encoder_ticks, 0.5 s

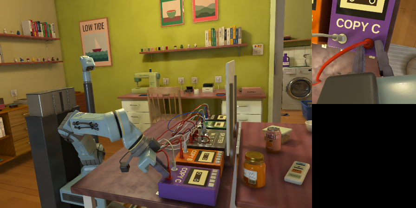R joints -113 -50 -118 53 -36 77 -69, 626 -379 73, 62 23 -75, 35 -94 1, 19. Torso joints 174. Base. Camera 853 -972 392, -37 91 -19, 93 36 -7
759,1482,709,2650,1638,2930,1264,19,174,0,0,2048

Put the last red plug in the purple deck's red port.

769,1493,715,2645,1637,2951,1256,19,174,0,0,2048
